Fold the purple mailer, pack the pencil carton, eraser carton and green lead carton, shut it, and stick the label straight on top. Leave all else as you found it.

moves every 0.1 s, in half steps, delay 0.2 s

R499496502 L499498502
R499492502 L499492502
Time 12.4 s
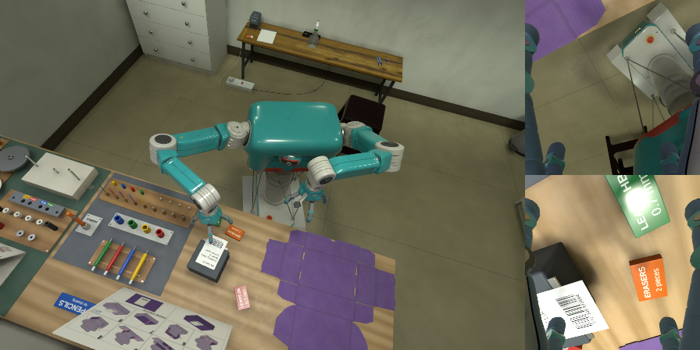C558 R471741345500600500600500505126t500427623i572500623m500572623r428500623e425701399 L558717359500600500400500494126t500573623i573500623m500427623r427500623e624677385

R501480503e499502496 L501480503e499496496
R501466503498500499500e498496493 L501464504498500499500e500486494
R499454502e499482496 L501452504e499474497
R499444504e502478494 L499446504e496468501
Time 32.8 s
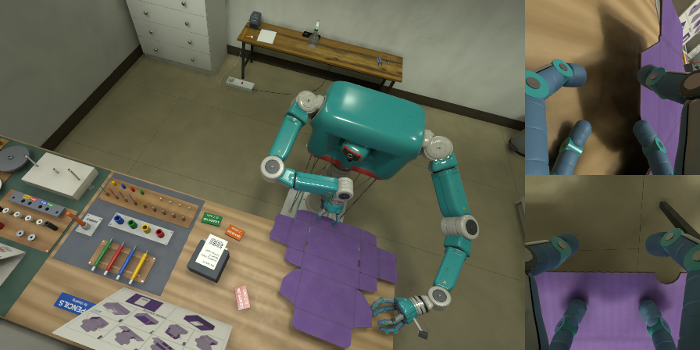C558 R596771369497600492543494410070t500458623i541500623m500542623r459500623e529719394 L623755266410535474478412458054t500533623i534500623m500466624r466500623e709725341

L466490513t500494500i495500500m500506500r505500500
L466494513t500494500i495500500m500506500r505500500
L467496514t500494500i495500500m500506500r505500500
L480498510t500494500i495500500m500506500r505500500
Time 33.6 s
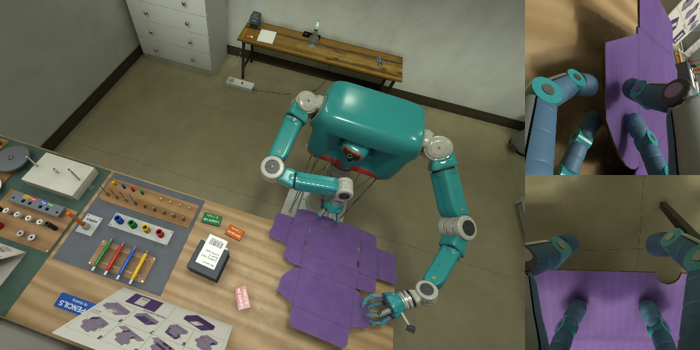C558 R596771369497600492543494410070t500458623i541500623m500542623r459500623e529719394 L613753269409534474478411460024t500518623i522500623m500480624r478500623e706725340

Lt500494500i495500500m500505500r506500500
Lt500494500i494500500m500505500r506500500
Lt500494500i494500500m500506500r507500500
Rm500501500 L500492500t500494500i493500499m500506500r507500499
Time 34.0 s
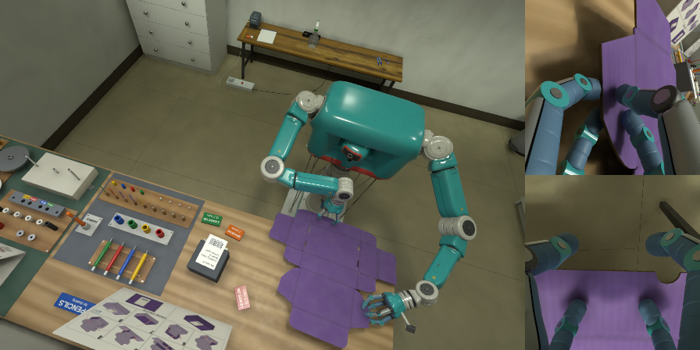C558 R596770369497600492543494410069t500458623i541500623m500541624r459500623e529719394 L613753269409533474479411460010t500511624i518500624m500486623r482500624e706725340

R502496501 L500488500t500494500i492500499m500506500r509500499
R501482503 L499484502t500500499i491500498r509500498
R501466503 L499484502m500501499r508500499
R501458498 Li490500497r509500498
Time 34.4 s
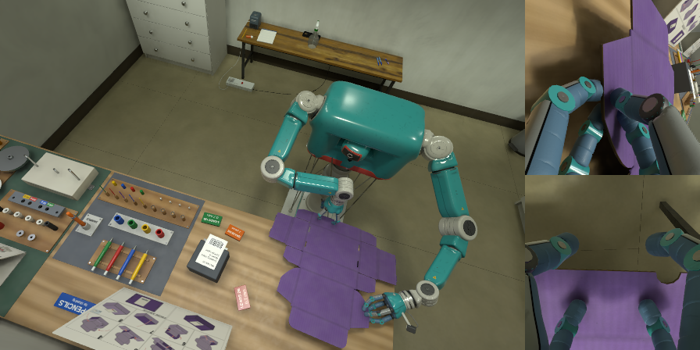C558 R596769369497600492543494410070t500458623i541500623m500542624r459500623e529719394 L613752269409534475479411459003t500507625i515500625m500490625r487500625e706724340

R497458490500502500500 L502494501t500489495i485500492m500515492r515500492
R488466462504502499500 Lt500481489i473500482m500527482r526500481
R478476431507500498500 Lt500477484i466500473m500534473r533500472
R474482417510500497500 Lr531500474
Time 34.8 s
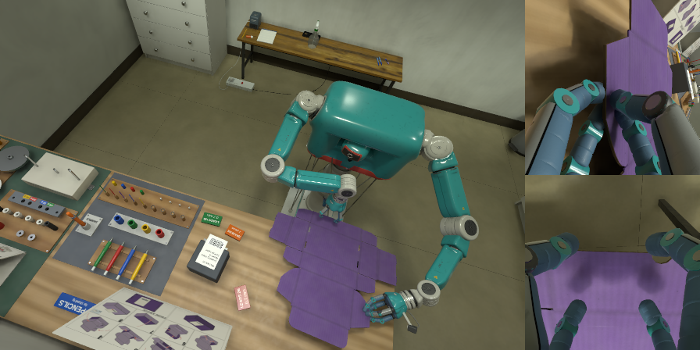C558 R595761365497600493542495410070t500458623i541500623m500542624r459500623e529714392 L613751269409533475479411460000t500505623i512500624m500491624r491500624e707723339

R474484417510500497500 Li468500475r529500476
R474488417 Li469500476
R474492417503500499500
R476502419
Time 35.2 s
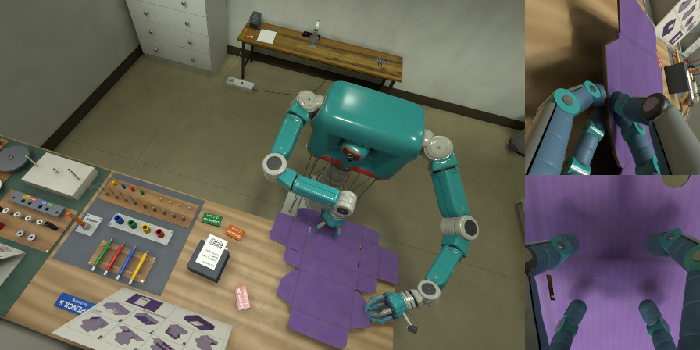C558 R589759347500600500542500409070t500458623i541500623m500542624r459500623e532710390 L613751269409533475479411459000t500504622i511500624m500492623r492500623e707723339

R479512429
R486526457497500501500
R495536485
R498534499
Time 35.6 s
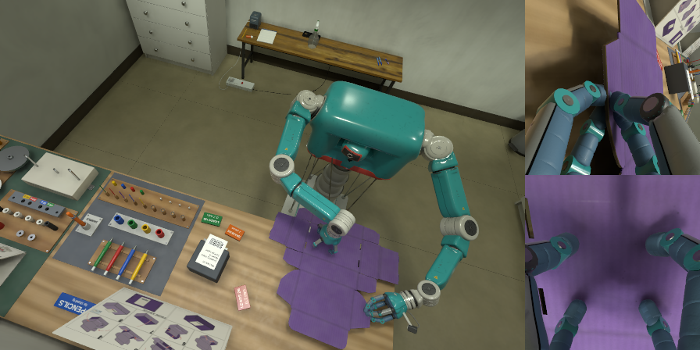C558 R585761333500600501543500410069t500458623i541500623m500541623r459500623e538709387 L613751269409533475479411459000t500504622i510500623m500492624r492500623e707723339

R499530504m500501500 L500494500498498499500
R501530504 Lt500478484i471500477
R501536504
R501538504
